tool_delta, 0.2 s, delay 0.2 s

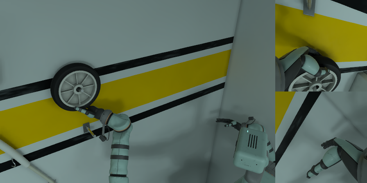R 522 864 1209, -99 -9 -15, -17 25 95, 81, tips 13 -10 103, 18 89 104, 3 90 105. L -250 509 825, -80 -54 -27, 42 -17 -89, 36, tips 14 -20 104, 18 -69 105, 4 -69 105. Camera 2251, 0 47 88, 100 0 0

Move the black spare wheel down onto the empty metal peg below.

R500500500500500500500 L498514496502501503485t503459479i499526494m500516496
